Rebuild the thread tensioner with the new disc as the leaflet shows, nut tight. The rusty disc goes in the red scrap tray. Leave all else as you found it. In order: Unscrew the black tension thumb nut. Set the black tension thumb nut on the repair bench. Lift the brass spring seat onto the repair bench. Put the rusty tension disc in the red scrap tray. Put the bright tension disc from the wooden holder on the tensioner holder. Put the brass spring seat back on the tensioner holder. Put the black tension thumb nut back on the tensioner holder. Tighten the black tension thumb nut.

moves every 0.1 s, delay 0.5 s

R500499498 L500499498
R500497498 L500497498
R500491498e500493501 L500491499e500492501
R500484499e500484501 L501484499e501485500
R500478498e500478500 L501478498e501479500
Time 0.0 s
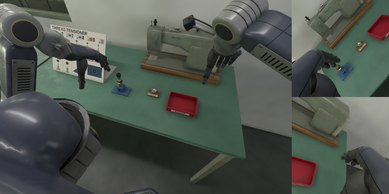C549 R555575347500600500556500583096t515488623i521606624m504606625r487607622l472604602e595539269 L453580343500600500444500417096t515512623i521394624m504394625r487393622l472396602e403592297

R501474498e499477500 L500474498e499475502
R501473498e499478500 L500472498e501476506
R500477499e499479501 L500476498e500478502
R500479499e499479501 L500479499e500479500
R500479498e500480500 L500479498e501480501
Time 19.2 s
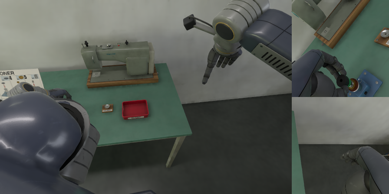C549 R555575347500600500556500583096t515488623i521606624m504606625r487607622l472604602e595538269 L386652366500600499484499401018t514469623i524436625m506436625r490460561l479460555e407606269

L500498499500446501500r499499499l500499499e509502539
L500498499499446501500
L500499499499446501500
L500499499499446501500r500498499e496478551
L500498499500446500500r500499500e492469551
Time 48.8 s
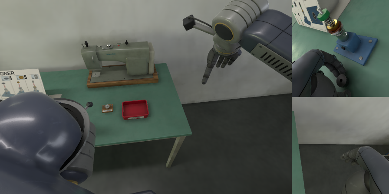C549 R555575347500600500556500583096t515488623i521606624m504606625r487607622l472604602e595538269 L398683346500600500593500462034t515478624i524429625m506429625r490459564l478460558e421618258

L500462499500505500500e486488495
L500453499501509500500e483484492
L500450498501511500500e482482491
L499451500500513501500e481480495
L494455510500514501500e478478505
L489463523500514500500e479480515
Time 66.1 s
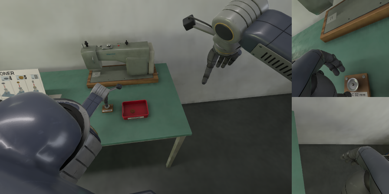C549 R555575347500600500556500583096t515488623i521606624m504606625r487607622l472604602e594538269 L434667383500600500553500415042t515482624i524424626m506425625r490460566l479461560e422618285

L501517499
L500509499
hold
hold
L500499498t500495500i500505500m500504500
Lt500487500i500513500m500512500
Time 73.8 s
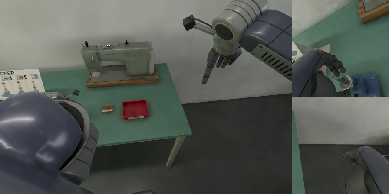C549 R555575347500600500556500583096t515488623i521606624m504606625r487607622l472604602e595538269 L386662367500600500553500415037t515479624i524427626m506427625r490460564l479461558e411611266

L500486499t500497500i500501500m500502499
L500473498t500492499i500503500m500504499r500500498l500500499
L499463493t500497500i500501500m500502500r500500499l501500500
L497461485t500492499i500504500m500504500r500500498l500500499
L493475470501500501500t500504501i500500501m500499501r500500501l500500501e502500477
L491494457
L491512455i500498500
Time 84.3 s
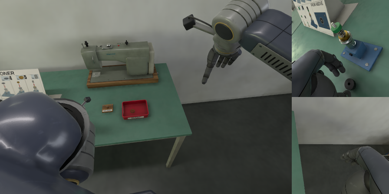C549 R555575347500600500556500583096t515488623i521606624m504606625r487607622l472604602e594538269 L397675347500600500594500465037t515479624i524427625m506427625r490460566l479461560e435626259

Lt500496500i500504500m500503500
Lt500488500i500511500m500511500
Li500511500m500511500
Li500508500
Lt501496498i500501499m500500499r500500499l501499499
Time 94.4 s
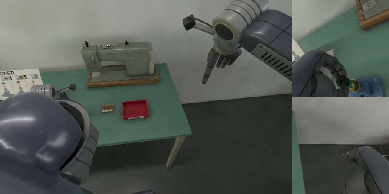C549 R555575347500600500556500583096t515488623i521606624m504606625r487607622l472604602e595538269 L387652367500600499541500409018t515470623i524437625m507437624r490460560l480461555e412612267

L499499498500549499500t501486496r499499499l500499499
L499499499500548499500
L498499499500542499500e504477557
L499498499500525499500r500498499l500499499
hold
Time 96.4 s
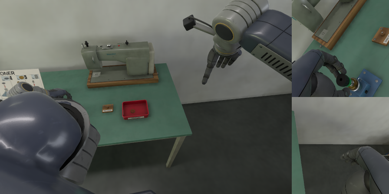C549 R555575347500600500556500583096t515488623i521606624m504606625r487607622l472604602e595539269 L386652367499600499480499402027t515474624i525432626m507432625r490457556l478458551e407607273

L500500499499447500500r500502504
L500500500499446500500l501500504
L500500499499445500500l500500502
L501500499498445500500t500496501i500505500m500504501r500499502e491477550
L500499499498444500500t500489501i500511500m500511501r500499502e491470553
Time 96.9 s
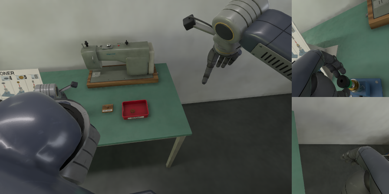C549 R555575347500600500556500583096t515488623i521606624m504606625r487607622l472604602e595538269 L386651367501600501568500426030t515475624i524430625m507431625r490459561l478460555e419618271

L500497498499448501500t500492500i500508500m500508500
L502497498499465500500t500495498i499502499m500502498r500499500
L502498498499488499500t502489496i499502498m499503497r500500497l501499498
L501498498499519500500t503484494i499506497m499507496
L500498498500543500500t503486496r500500497l501499497
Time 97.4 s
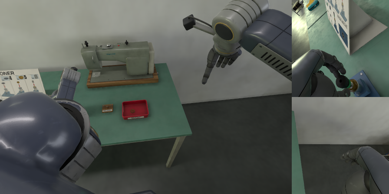C549 R555575347500600500556500583096t515488623i521606624m504606625r487607622l472604602e595538269 L386652367500600501598499519027t515474624i524433626m507432626r490460565l478461559e419614291

L500498497500553500500t502486496i499508498m500508497r500500497e492517452
L500498497500556500500t501486496r500500497l500500498
L500498498500556500500t499485496r500500497l500500498
L500498498500555500500r500500497l500500498
L500498498500554500500
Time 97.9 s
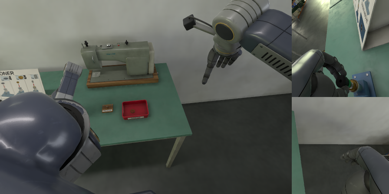C549 R555575347500600500556500583096t515488623i521606624m504606625r487607622l472604602e595538268 L387652367500600500593500538018t515469624i524437625m506435625r490460563l479460557e418609301

L500498498501553500500r500499497l500499498e488491471
L500498498501550499500
L499499498500546499500
L499499498500544499500i498509497r499499499l500499498e483480500
L499499498501544499500
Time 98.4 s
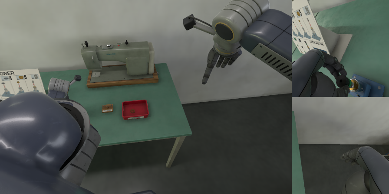C549 R555575347500600500556500583096t515488623i521606624m504606625r487607622l472604602e595538269 L387652367500600499580499439018t516469624i524437625m506436625r490460559l479460554e415615275

L498499498501545499500
L498498499500547500500r500498499
L498498499500549500500
L498498499500548499500
L498498499500546499500
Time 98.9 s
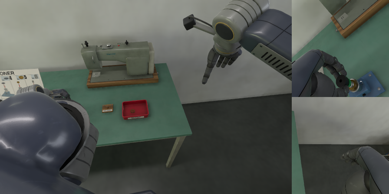C549 R555575347500600500556500583096t515488623i521606624m504606625r487607622l472604602e595538269 L387652366500600499502499400018t515469624i524437625m506436625r490459557l478458551e407606266

L499498500500538499500t500492498i499505499m500505499e509483554
L499497500500523499500t500499500i500501500m500501500
L501498499500503499500t499502500i500499500m500499500e506504510
L500499499500479500500t499503500i500498500m500498500e503521476
L500499498500461500500t499503500i500497500m500496500
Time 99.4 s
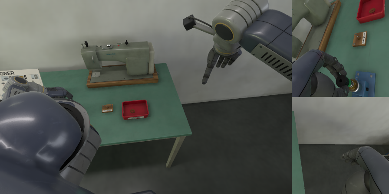C549 R555575347500600500556500583096t515488623i521606624m504606625r487607622l472604602e595538269 L386652366499600499424499435018t515469624i524436625m506436625r490457556l478458551e400595282

L501498497500451500500t500504500i500497500m500496500
L502498498500448500500
L502498500501448500500i499499499e519529465
L502498501501449500500
L502499500500450500500r500501501l500500501e522523485
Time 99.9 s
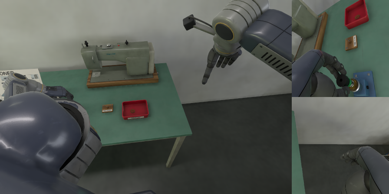C549 R555575347500600500556500583096t515488623i521606624m504606625r487607622l472604602e595538268 L386652366500600500420499440023t515472624i524433626m506434625r490457556l478458551e402594291

L502499499500451500500t500501500r500502504l500502504
L501499499500450500500l501503504e522519507
L501498499500449500500r500502506l500501504
L501499499500447500500i501500501r500500504l500500502
L500500499499446501500r500500504l500500502
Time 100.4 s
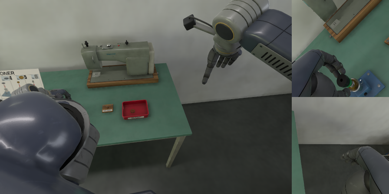C549 R555575347500600500556500583096t515488623i521606624m504606625r487607622l472604602e595538269 L386652367500600499504499400029t515475624i523431625m506430625r490457556l478458551e410610270

L500500499499445501500r500500502
L500500500499445500500r500500502l501500502
L501500499499445499500t500493500i500506500m500508500r500501502l501500503e489473551
L501499499499445500500t500489500m500511500
L499497498498453501500i499507500m500505500
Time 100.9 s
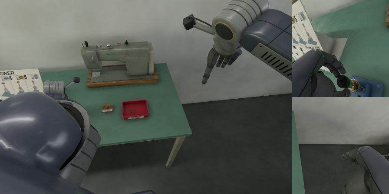C549 R555575347500600500556500583096t515488623i521606624m504606625r487607622l472604602e595538269 L387651367501600501584500446030t515476624i524430625m506430625r490459563l478460556e420619274

L502498498498471500500t500501500i499507500
L502499498499496499500t501494498i499503499m500505498
L501499498500527499500t502488496i499505497m500509496r500499498l500500498
L501499497500548500500t502482495i499507497m500511496r500500497
L501499497500555500500t501485496l501500497e493517450
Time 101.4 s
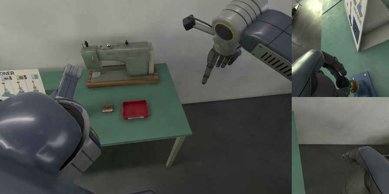C549 R555575347500600500556500583096t515488623i521606624m504606625r487607622l472604602e595538269 L386652367500600501590500543021t514472625i524436626m506436626r490460566l479461559e418611298

L501499497500556500500t499483495i499507498r500500497
L501499498500556500500r500500497l501499498
L500499498500555500500i499508498m499510496r500500497l500500498
L500499498500554500500r500500497l500500498
L500499497500552500500t498484495l500500498e486489473
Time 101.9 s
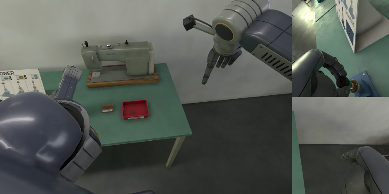C549 R555575347500600500556500583096t515488623i521606624m504606625r487607622l472604602e595538268 L386652367500600500599500512018t517470624i524438625m507437626r490460564l479460558e417611294

L499499497500548499500r500499497l500499498
L499499497500545499500
L499499497501544499500e483480502
L498499498501544499500r499499499l500499498
L498499498500545500500
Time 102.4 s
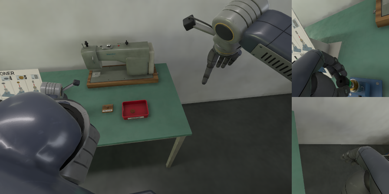C549 R555575347500600500556500583096t515488623i521606624m504606625r487607622l472604602e595538269 L387652367500600499561500421018t517470624i524438625m506437626r490460560l479460554e413613270

L498499498500548500500
L498499499500549499500t498484495r500498499
L498499499500548499500
L497499500500545500500e503477558
L498498500500533500500
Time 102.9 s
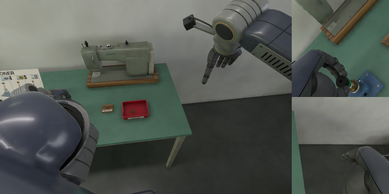C549 R555575347500600500556500583096t515488623i521606624m504606625r487607622l472604602e595538269 L387652367500600499481499402017t516470624i524438625m506436626r490459557l478459552e404604267

L499498500500515499500e507493525
hold
hold
L500499498500500500500
hold
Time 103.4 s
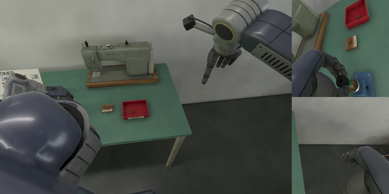C549 R555575347500600500556500583096t515488623i521606624m504606625r487607622l472604602e594538269 L386652367499600500413499451017t516470624i525438626m506436626r490457556l478458551e400592290

L500499499
hold
hold
hold
Lt497485495m500511495
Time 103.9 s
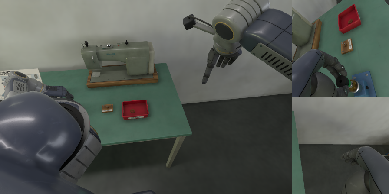C549 R555575347500600500556500583096t515488623i521606624m504606625r487607622l472604602e595538269 L386652366500600500410500457017t515469624i524438625m506436626r490457556l478458551e401590296

hold
L500499498
L500499499500501500500t499490497i499504498m500508497
L499498500500503500500t500497500i500501500m500502500
L499498500500498501500t501501500i500498500m500499500e504505502
L499499500500479501500t500502500i500498500m499498500e502521477
L500500499500462500500t500503500i500497500m499497500
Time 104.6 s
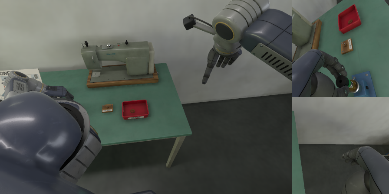C549 R555575347500600500556500583096t515488623i521606624m504606625r487607622l472604602e595538269 L386652366501600500410500457018t515470624i524438625m507436626r490457556l478458551e401590296

L500499497500452500500t500505500i500494500m500495500r500500501l500500501
L501498497500448500500i499494500r500502504l500501504
L502498499501448500500i498495499m500498499r500501503l501503504e519530462
L503499500501449500500i499499500r500502506l500501504
L502499500501450500500r500500504e523524484
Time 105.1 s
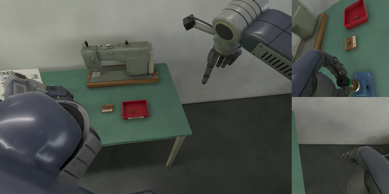C549 R555575347500600500556500583096t515488623i521606624m504606625r487607622l472604602e595538268 L386652367500600499419499441022t515472624i525435626m506434626r490457556l478458551e402594292

L501498500501451500500r500500504l500500502
L501499499500450500500i500501500r500500502e522519506
L501499499500449500500r500500502l500500502
L501499499499447500500l500500502
L501500499499446500500r500500502
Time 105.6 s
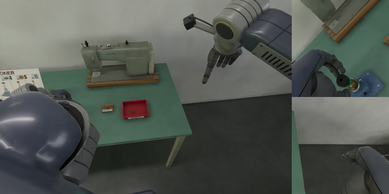C549 R555575347500600500556500583096t515488623i521606624m504606625r487607622l472604602e595538269 L386652367500600499502499400032t515476624i524429625m506430625r490459561l478460555e410610270

L500500499499445501500r500501501l501500501e505496542
L500500499499445500500r500501501l501500501e499487548
L501501499499445500500t500493500i500507500m500507500e488473550
L500499499499445500500t500495500i500505500m500504500l500501501
L500497498499452500500t500493499i500504499m500503499r500500499l500501500
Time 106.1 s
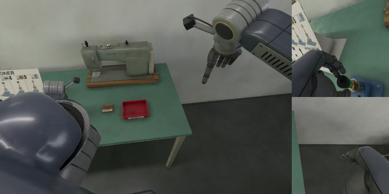C549 R555575347500600500556500583096t515488623i521606624m504606625r487607622l472604602e595538269 L387651367501600501583500445032t515476624i524430626m506430625r490459565l478460558e420619274

L502498498499469500500t500500499i500505500m500505500r499500500
L501498498499493500500t500501500i500505500m500505500
L500499498499524499500t500501500i500499500m500499500
L501500498500547499500t501493499i499501499m500502498r501500499
L501499498500555500500t501486497i499504498m500504498r501500497l501499498
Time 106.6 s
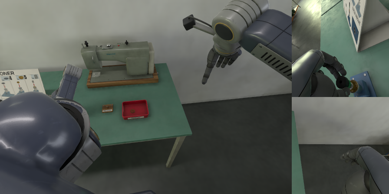C549 R555575347500600500556500583096t515488623i521606624m504606625r487607622l472604602e595538269 L386652367500600501591500542023t515473625i524435626m506434625r490460566l479461560e418611297

L501499497500555500500t501482495i499507498m500507497e494514450
L500499498500555500500t500484495i499508497r500500497l501499497
L500499498500555500500t500484495i499509497m500508497r500500497
L500499498501554500500r500500497l500500498
L500499498501553500500r500500497l500500498e487489471
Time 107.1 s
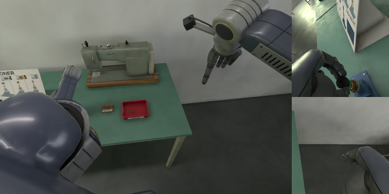C549 R555575347500600500556500583096t515488623i521606624m504606625r487607622l472604602e595538268 L386652367500600500599500514020t516471624i524436625m506436625r490460565l478461559e417611295

L500499498501549500500r500500497l500500498
L499499498500546499500e482480492
L499499498500544499500r500499498l500499498
L499499499500544499500
L499499499500545499500
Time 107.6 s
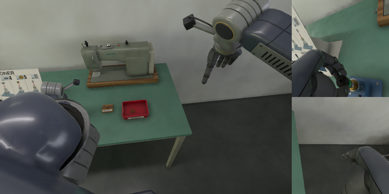C549 R555575347500600500556500583096t515488623i521606624m504606625r487607622l472604602e595538269 L387652367500600499563499422018t516469624i524437625m506436625r490460561l479460555e414614271

L499499499501547499500t500485495r499499499l500499498e489483533
L499499499501549499500
L499499499500548500500
L499499499500546500500r500499499
L499498499501536500500t500492498i499504499m500504499e508484550
